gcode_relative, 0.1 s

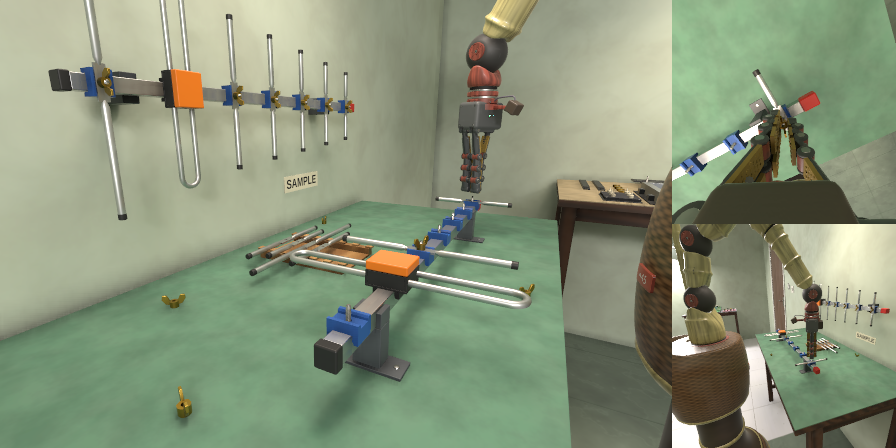R 473 -226 120, 0 0 -100, -55 -84 0, 9. Base. Camera 427 669 246, 39 -88 -26, -92 -40 0

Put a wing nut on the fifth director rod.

G91 G1 X-0.9 Y-0.2 Z-1.4 A-0.1 B-0.1 C-0.4 S6.6
